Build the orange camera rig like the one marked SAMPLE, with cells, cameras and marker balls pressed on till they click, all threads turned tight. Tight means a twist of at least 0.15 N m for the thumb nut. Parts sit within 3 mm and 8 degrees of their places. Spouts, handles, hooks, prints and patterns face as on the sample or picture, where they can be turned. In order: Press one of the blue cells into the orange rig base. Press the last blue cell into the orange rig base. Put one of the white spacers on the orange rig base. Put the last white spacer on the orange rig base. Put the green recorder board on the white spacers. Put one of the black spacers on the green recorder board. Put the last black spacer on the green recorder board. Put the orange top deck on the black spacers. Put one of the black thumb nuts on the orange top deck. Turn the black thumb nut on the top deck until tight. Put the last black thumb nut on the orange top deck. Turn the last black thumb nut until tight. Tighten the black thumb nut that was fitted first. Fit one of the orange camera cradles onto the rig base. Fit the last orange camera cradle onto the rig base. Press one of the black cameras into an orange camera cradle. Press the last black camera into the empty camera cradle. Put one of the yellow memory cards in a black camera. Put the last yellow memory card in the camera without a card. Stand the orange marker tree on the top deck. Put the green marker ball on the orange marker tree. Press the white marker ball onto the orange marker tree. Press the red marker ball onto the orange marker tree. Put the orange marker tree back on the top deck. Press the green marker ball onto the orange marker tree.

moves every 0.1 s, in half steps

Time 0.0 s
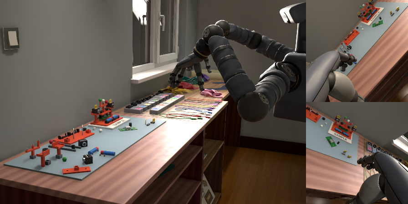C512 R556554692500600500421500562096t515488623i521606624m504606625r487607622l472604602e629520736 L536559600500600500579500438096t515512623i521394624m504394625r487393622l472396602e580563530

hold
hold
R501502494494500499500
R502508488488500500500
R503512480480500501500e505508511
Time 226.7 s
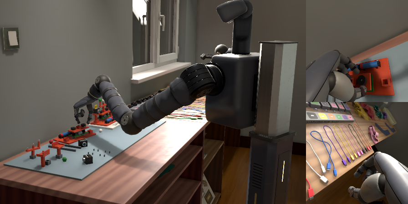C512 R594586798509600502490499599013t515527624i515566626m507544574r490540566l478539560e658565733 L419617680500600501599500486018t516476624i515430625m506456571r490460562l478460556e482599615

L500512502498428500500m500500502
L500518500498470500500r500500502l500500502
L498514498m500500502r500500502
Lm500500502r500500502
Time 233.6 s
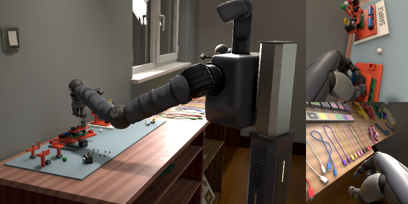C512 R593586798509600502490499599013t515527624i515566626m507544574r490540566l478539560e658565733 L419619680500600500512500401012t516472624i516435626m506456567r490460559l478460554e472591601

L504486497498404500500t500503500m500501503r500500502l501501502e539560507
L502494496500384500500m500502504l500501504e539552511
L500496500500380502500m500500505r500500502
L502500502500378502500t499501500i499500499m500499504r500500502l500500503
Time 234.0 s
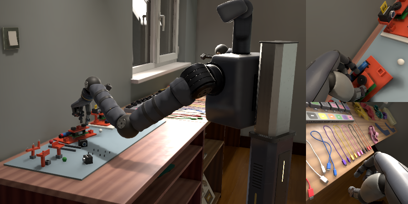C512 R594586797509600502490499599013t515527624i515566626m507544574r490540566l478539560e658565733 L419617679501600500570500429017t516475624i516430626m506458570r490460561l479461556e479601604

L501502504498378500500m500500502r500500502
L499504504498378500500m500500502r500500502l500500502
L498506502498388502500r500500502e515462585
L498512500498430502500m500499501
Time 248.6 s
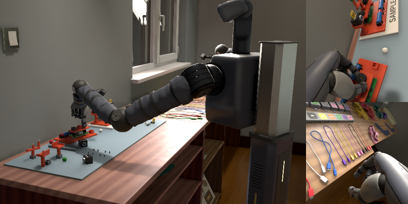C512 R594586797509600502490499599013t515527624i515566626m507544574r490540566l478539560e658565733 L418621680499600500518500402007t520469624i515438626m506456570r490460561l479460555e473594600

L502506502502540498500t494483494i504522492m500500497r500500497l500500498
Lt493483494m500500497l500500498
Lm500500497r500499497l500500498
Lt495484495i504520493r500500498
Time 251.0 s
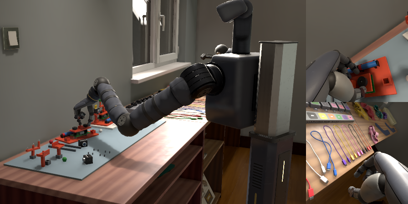C512 R594586798509600502490499599013t515527624i515566626m507544574r490540566l478539560e658565733 L420619680500600500594500467019t515476624i515430625m506456575r490460566l479461560e479600606

L500468500
L500474498
hold
L500498500t501500500
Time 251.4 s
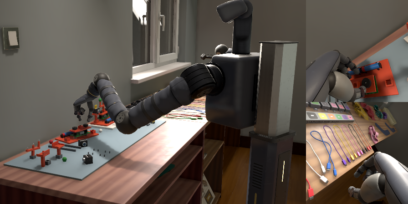C512 R594586798509600502490499599013t515527624i515566626m507544574r490540566l478539560e658565733 L420614680500600500594500467018t515476624i515430625m506456575r490460566l479461560e477598606

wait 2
Lt500502501i500498501m500500501
Lt499510502i501488502m499499513
Lt500522502i503477502m498486535
Lt500530499i506471499m498459547
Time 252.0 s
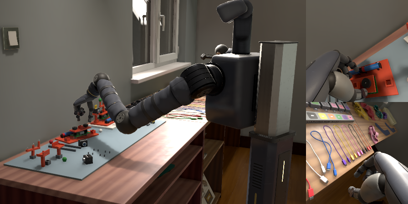C512 R594586798509600502490499599013t515527624i515566626m507544574r490540566l478539560e658565733 L420614680500600500594500467034t515486626i516418628m506455590r490460566l479461560e477598606

Lt501527497i506478497m500441536
Li506487497m502453516
Lt500507498i503494498m502473502
hold
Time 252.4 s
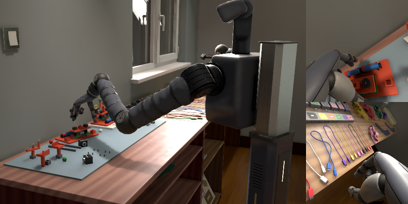C512 R594586798509600502490499599013t515527624i515566626m507544574r490540566l478539560e658565733 L420614680500600500594500467096t515512623i523396625m506397626r490460566l479461560e477598606

hold
L502500500500498500500t500497501i501500500m500500499
L504504501500490500500t500488501i500508500m500509499
L506508501500482500500t500489501i500511500m500511500
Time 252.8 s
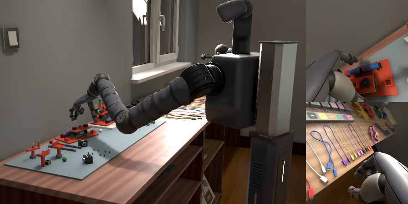C512 R594586797509600502490499599013t515527624i515566626m507544574r490540566l478539560e658565733 L420615680500600500595500470096t515508624i524399626m506396625r490460566l479461560e478598607

L508512501500474500500t500487500i500510499m500513500
L508514501500472502500t500489500i500510500m500513501
L506510501500482502500t500487500i500512500m500512500
Lt500486500i500513500m500512500
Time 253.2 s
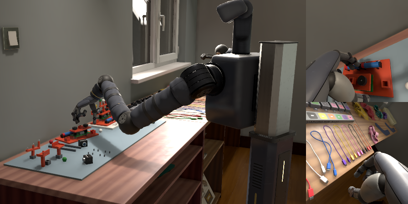C512 R594586798509600502490499599013t515527624i515566626m507544574r490540566l478539560e658565733 L421617681500600500599500485068t515495624i523412625m506411626r490460566l479461560e480599610

L500498498500498500500t500488500i500511500m500512500
Lt500490500i500512500m500512500
Lt500491500i500505500m500511500
Lt500498500i500505500m500506500
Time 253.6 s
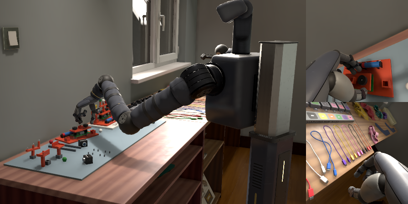C512 R594586798509600502490499599013t515527624i515566626m507544574r490540566l478539560e658565733 L422617680500600500599500487036t515479624i523428625m506428626r490460566l479461560e480599610

Lt500497500i500503500m500503500
Li500502500
L500504500t499500500i500501500
L500508500t500499500
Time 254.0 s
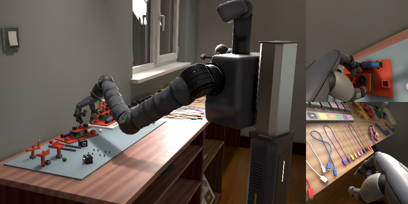C512 R594586798509600502490499599013t515527624i515566626m507544574r490540566l478539560e658565733 L422617680500600500599500487031t515477625i523430625m506431625r490460566l479461560e480599610

L500514500t500499500
L500518500
L500514500
hold
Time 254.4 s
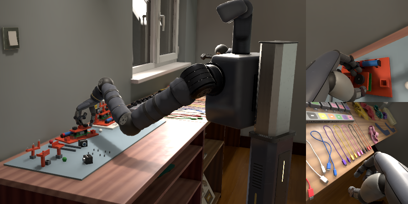C512 R594586798509600502490499599013t515527624i515566626m507544574r490540566l478539560e658565733 L422620680500600500599500487031t515476625i523430625m506431625r490460566l479461560e480600609

hold
Lt500498500i500502500m500502500
L500500500500502498500t500495500i500505500m500505500
Lt500495500i500505500m500505500
L498498498500500500500t500495500i500505500m500505500
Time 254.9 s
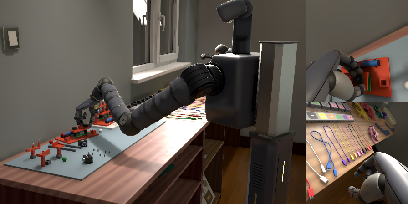C512 R594586798509600502490499599013t515527624i515566626m507544574r490540566l478539560e658565733 L422621681501600500599499486023t515472625i523434626m506434626r490460566l479461560e480600609

Lt500495500i500505500m500501500
L500500500t500496500i500506500
L500504500t500499499i500501499m500502499
L500506500500504500500t501487496i499506498m500508497r500500499l500499499
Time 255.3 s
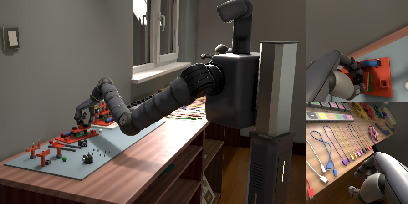C512 R594586798509600502490499599013t515527624i515566626m507544574r490540566l478539560e658565733 L421621680500600500599500486018t515470624i524437626m506435626r490460566l479461560e480600609

L500506500500530500500t503475490i498512495m500514494r500500497l501500497
L500504498500558500500t504467486i497517494m499516493
L500504498500572500500r500500497l501499497
L500504498500574500500t500469486r500500497l501500497
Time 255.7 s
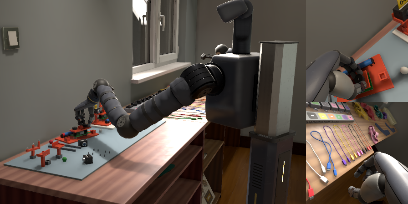C512 R594586797509600502490499599013t515527624i515566626m507544574r490540566l478539560e658565733 L421621680500600500585500448013t521467624i523438625m505439624r491460563l479461556e478601602

L500504500500576498500
L500504500500576498500t495470486i499518493r499500497l500500498
L500504500500576500500t493471487i499518493m501511495r499500497l500500498
L502504500500576500500t491471486m501510495
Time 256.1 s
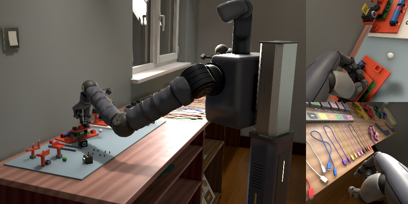C512 R594586797509600502490499599013t515527624i515566626m507544574r490540566l478539560e658565733 L421621680500600500546500411011t525466623i524438625m505442624r490460559l479461553e475598597

L502504500500576498500t489471486r500499497l500499498
L502504500500572498500
L502502500500546500500t487472487
Lt486472487m500509496r500499499l500499499
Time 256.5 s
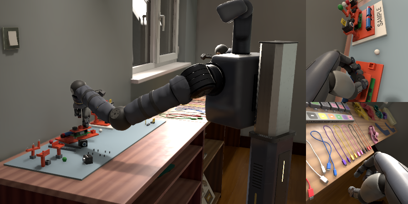C512 R594586798509600502490499599013t515527624i515566626m507544574r490540566l478539560e658565733 L421621680500600500509500400010t525465623i524438625m506441624r490459557l479460552e472592599

hold
Lt484471486i497516494r500498499l500499499
Lt490477491i498512496m500507497r500499499
L500500500t495493498i499504499m500503499r500501500
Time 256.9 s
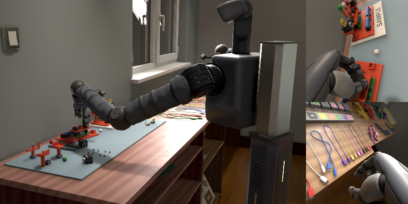C512 R594586797509600502490499599013t515527624i515566626m507544574r490540566l478539560e658565733 L421621680500600500509500400011t525465623i524438625m505441624r490458556l478458551e472592599

Lt501501500i500499500m500499500l500501501
Lt500502500i500498500m501498500
L500500500t499503500i500497500m501496500
Lt499504500i500496500m500495500
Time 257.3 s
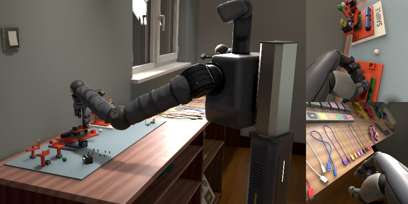C512 R594586797509600502490499599013t515527624i515566626m507544574r490540566l478539560e658565733 L421621680500600500508500400016t526468623i524435625m505438624r490459556l478459552e472592600

L500498500t493508501i500494500m501492501r500501502l501501502
L500490500t491507501i499494500m501492501r500500505l501501505
L502484500500492500500t492504501i499498500m501496501r500501505
L502482500500456500500t495501500i499501500
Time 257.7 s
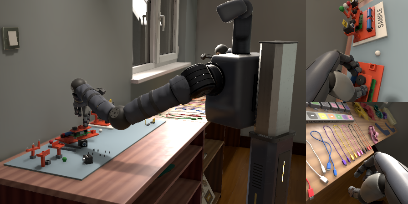C512 R594586798509600502490499599013t515527624i515566626m507544574r490540566l478539560e658565733 L421619680500600500514500401030t517475625i524430625m506431625r490460561l479461556e471591600

L502486500498416500500i500502500r500499504l500500502
L502494500500394500500r500499504l500500502
L502502500502394500500t499500500
L502512502502428500500l500500502
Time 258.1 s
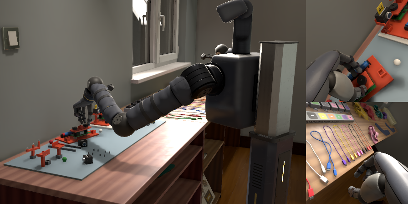C512 R594586797509600502490499599013t515527624i515566626m507544574r490540566l478539560e658565733 L421618680500600500575500434029t516475624i524432625m506431626r490459565l478461558e475598597

L500518502r500501501
L500514500
L498506498498500500500
hold
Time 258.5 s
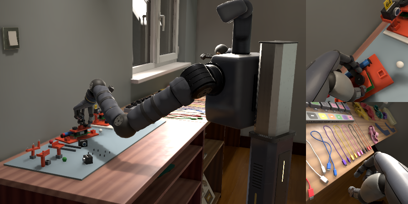C512 R594586797509600502490499599013t515527624i515566626m507544574r490540566l478539560e658565733 L421620680500600500579500439029t515475624i524432625m506431626r490460566l478461559e476599599

hold
hold
hold
Lt500495500i500505500m500506500
hold
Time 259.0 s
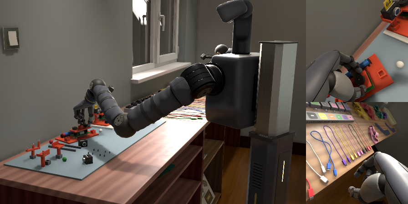C512 R594586797509600502490499599013t515527624i515566626m507544574r490540566l478539560e658565733 L421620680500600500579500439024t515473624i524434625m506434626r490460566l478461559e476599599

Li500505500m500506500
Lt500496500i500505500m500506500
Lt500496500i500505500m500501499
Lt500495499i500503499m500504498
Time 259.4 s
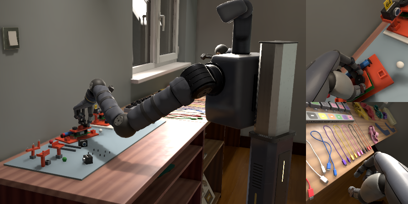C512 R594586798509600502490499599013t515527624i515566626m507544574r490540566l478539560e658565733 L421620680500600500579500439018t515470625i524438626m506437626r490460566l478461559e476599599

L502504498t501483494i498508497m500509495r500499498l501500498
L502508498500504500500t502476491i498511496m499513495r500500497
L500506500500530500500t502478492l501500497
L500504500500560500500t502477491i498513496m499514495r500500497
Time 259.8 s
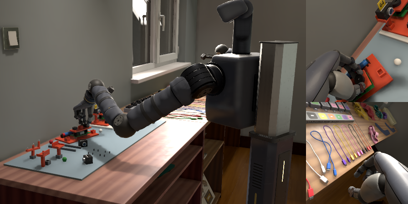C512 R594586797509600502490499599013t515527624i515566626m507544574r490540566l478539560e658565733 L421621680500600500573500432014t516468624i524438625m506439625r491460564l479461557e476599597

L500504500500574500500t502474489i498514495m500514494r500500497l500500498
L500504500500576498500t500471487i497516494m500515493l500500498
L502504502500578498500t497470486i497517493r500500497l500499498
L504504502500574500500t494470487i497518493l500499498
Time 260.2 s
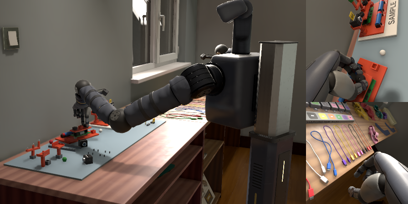C512 R594586797509600502490499599013t515527624i515566626m507544574r490540566l478539560e658565733 L421621680500600500522500402012t524467623i523438625m505442624r491460560l479460554e472594597

L504504501502548500500t492470487m500512494r499500497l500499498
Lt489470487r499499497l500499498
hold
Lt486471486m500509495l500499498
Lt493477491i498514495m500507497
L502502500t496492498i500505499m500502499l500500501
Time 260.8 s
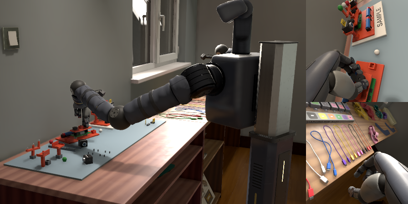C512 R594586798509600502490499599013t515527624i515566626m507544574r490540566l478539560e658565733 L421621680500600501509501400011t526466623i523438625m505443624r490459557l478458551e471591599

L500500500t500501500i500499500m500499500r500500501
L500500500500500500500t499502500i500498500m500498500
Lt499503500i500497500m500497500
Lt499504500i500496500m500496500
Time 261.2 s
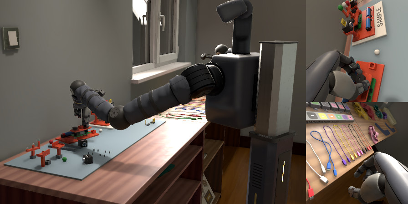C512 R594586798509600502490499599013t515527624i515566626m507544574r490540566l478539560e658565733 L421621680500600501509501400016t527469623i523435626m505441624r490459558l478459553e471591599

L500498500t493507501i500495500m501490501r500500502l501502503
L502492500t490506501i500498500l500501503
L506484501498494500500t491503501m501494501r500501505l500500503
L506482501498458500500t494501500i501500500l500500503e513524494
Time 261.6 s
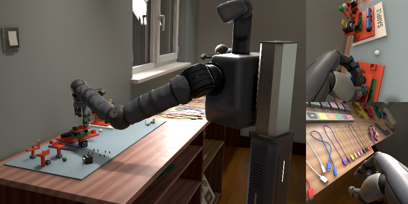C512 R594586798509600502490499599013t515527624i515566626m507544574r490540566l478539560e658565733 L421619680500600500510500401028t518475624i523432626m506432625r490460560l478460555e471591599

L504486499498416500500r500500504e523542491
L502494498500394500500r500499503e529544498
L500500500502394502500t499500500r500500502l500500501
L500512502502428502500r500500502
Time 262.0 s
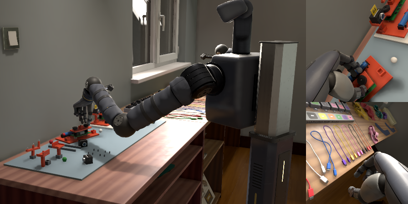C512 R594586797509600502490499599013t515527624i515566626m507544574r490540566l478539560e658565733 L422618680500600500570500429029t516475624i524431626m506432625r490460565l478460558e476599599

L500518502500470500500l501500501
L500516500
hold
Ll500501501
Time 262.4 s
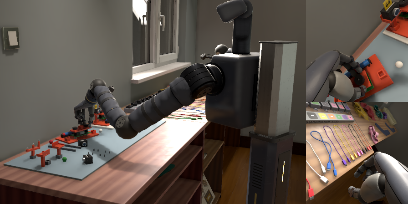C512 R594586797509600502490499599013t515527624i515566626m507544574r490540566l478539560e658565733 L422621680500600500579500439029t515475624i524431626m506432625r490460566l479460559e478601600

hold
Lt500497500i500504500m501503500
Lt500495500i500506500m501505500
Li500506500m500505500
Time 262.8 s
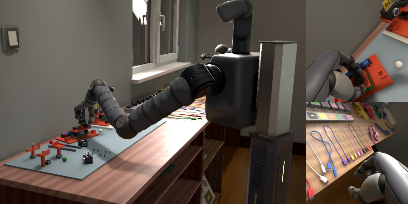C512 R594586798509600502490499599013t515527624i515566626m507544574r490540566l478539560e658565733 L422621680500600500579500439024t515473624i524434626m507434625r490460566l478461559e478601600

Lt500496500i500506500m500505500
Lt500496500i500506500m500501500
Lt500497499i499503499m500503499
L500500498t501484495i498508497m499508496r500500498l501500498
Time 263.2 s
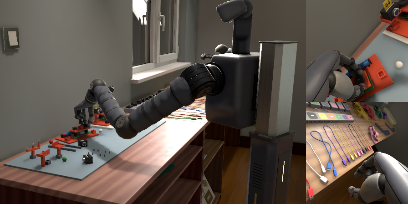C512 R594586798509600502490499599013t515527624i515566626m507544574r490540566l478539560e658565733 L422620680500600500579500439018t515470625i524438626m507436626r490460566l478461559e478601600

L500502498t503473489i497514494m499514493r500500497
L500506498500504500500t503473489l501500497
L498506498500528502500t503473489i497515494m500514494r500500497
L498504500500556500500t503472488i497516494m500515494r500500497l501500497
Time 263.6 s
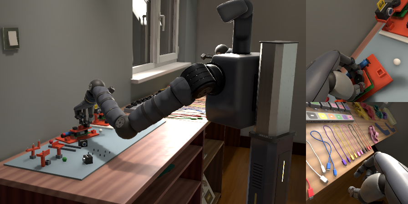C512 R594586798509600502490499599013t515527624i515566626m507544574r490540566l478539560e658565733 L422621680499600500570500429014t517468624i524439625m506438624r490460563l479461556e477600598

L498504500500572500500t503470487i497517494r500500497
L500504500500576500500t500470487i497518493r500500497l500500498
L502504500500578500500r500500497l500500498
L504504501500576500500t494471487l500499498
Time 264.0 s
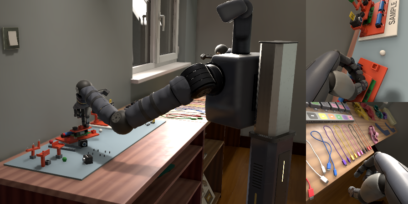C512 R594586798509600502490499599013t515527624i515566626m507544574r490540566l478539560e658565733 L421621680499600500523500403012t524467623i523438626m506441624r490460559l479461553e473595597

L502504500500550500500
L502504500500522498500t490471487m499511495r500499498l500499499
hold
hold
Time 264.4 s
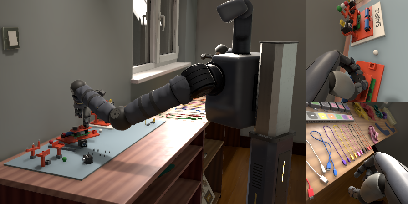C512 R594586797509600502490499599013t515527624i515566626m507544574r490540566l478539560e658565733 L422621680500600500508500400012t524467624i523438625m506441624r490459557l479460552e472592600

Lt488471486m500510495r499499499l500499499
hold
Lt487471486r500498499
hold
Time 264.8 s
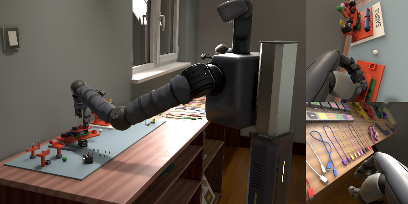C512 R594586797509600502490499599013t515527624i515566626m507544574r490540566l478539560e658565733 L422621680500600500508500400013t522467623i523439625m506440624r490458556l478459551e472592600

hold
L500502500t489474489i499515494m500510495
L498500500t495489497i500506498m500504498
Lt500501500i500499500m500499500
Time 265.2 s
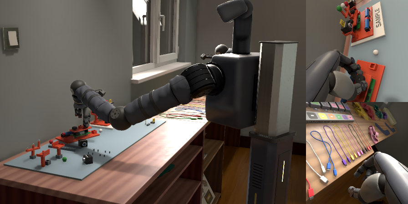C512 R594586798509600502490499599013t515527624i515566626m507544574r490540566l478539560e658565733 L421621680500600500508500400014t522468624i524438625m506440624r490457556l478459551e472592600

L500500500t500502500i499498500m500498500
Lt499503500i499497500m500497500
L500498500t499504500i499497500m500496500
L502492500t496506500i500495500m500494500r500501504l500500502
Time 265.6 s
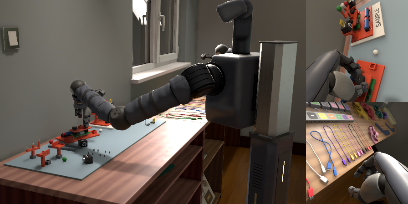C512 R594586798509600502490499599013t515527624i515566626m507544574r490540566l478539560e658565733 L422621680500600500507500400021t522472624i522434626m506436624r490458556l478459551e472592600

L504484501500492500500t494504501l500501503
L504482499500458500500i501498500m501497501r500503504l501502506
L502486498498422500500t496501501r500501505
L502494500500406500500t498500500l500500503
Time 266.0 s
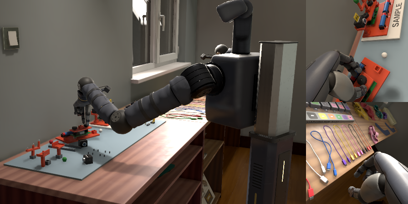C512 R594586798509600502490499599013t515527624i515566626m507544574r490540566l478539560e658565733 L422618680500600499536499407029t517475625i523431626m506432625r490460561l479461556e473595597

L502502502500408500500r500499503l500500502
L502512502500440500500r500500502l500500502
L500518500t499500500r500500502
L500516500500496500500
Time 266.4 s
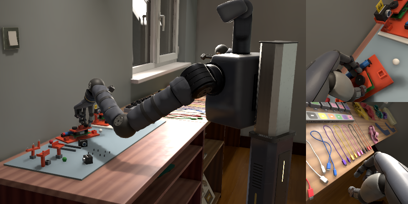C512 R594586798509600502490499599013t515527624i515566626m507544574r490540566l478539560e658565733 L422620680500600500572500431028t515475625i523431626m507432625r491460565l479461559e476599597

hold
hold
hold
Lt500494500i500506500m500505500
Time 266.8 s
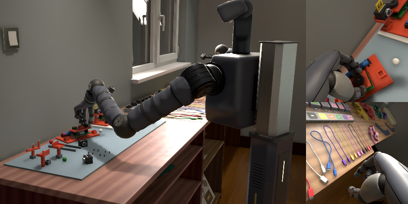C512 R594586798509600502490499599013t515527624i515566626m507544574r490540566l478539560e658565733 L422620680500600500572500431028t515475625i523432626m507432625r490459566l479460559e476599597

hold
Lt500494500i500506500m500505500
Lt500495500i500506500m500506500
Lt500494498i500504499m500503499
Lt502481494i499509497m499509496r500500498l500500498
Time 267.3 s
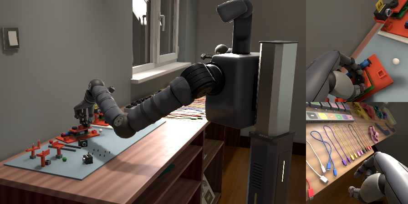C512 R594586798509600502490499599013t515527624i515566626m507544574r490540566l478539560e658565733 L422620680500600500572500431018t515470625i524438626m507437626r490459566l479460559e476599597

L500504498t503469487i498514494m499514493r500500497
L500506498500506500500t504467485i497516493m499515492l501500497
L498506498500532500500t504467485i497517493m499516492r499500497
L498504500500560500500r499500497l501499498
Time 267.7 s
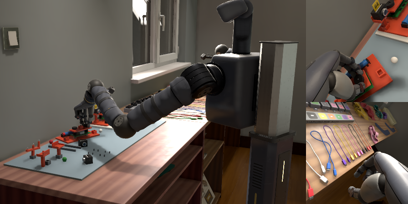C512 R594586798509600502490499599013t515527624i515566626m507544574r490540566l478539560e658565733 L422621680500600500566500425015t516468624i524438625m506438625r490460562l479460556e475599596

L498504500500574500500t502468486l500500498
L498504500500576500500r500500497l500500498
L500504500500576500500
L502504500500572500500t495469486i497518493m501511495r500499497l500499498
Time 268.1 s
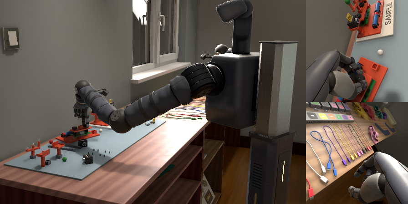C512 R594586797509600502490499599013t515527624i515566626m507544574r490540566l478539560e658565733 L422621680500600500518500402011t523466624i524438625m505442624r490460559l479460554e472593597

L504502502502548500500
Lt489471486i497520492r500499498l500499498
L504502501t487470486m500507496r500499498l500499498
Lt485471486
